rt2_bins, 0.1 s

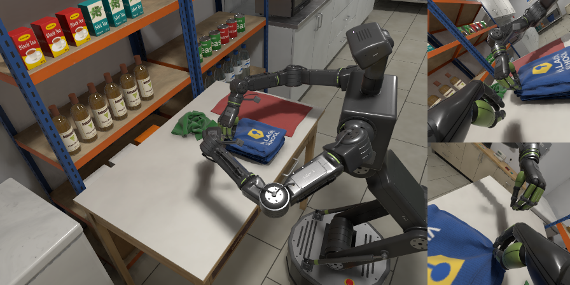R 545 39 919, 0 0 -100, 21 98 0, 0, tips 18 46 121, 23 59 126, 5 54 124, -13 52 122, -28 54 110. L 554 174 976, 16 -34 -92, -36 85 -38, 3, tips 15 -38 124, 21 -56 126, 4 -56 126, -13 -57 122, -28 -58 109. Base. Camera 79 1121 1872, 35 -68 -64, -92 -39 -10

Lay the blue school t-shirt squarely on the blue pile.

0 128 128 128 128 128 128 255 126 116 134 129 136 131 128 134 130 128 133 128 128 132 128 128 128 128 128 128 128 246 128 128 128 128 128 128 128 128 128 128 128 128 128 128 128 128 128 128
